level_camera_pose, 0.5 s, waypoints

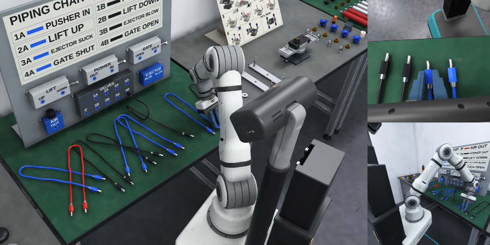R 185 1207 1252, 35 86 -36, -72 0 -69, 12. Base. Camera 1222, 3 69 72, 100 -4 0
R546802563535586464428500431012 B500500500

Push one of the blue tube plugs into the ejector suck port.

R546796563536587465429501429000
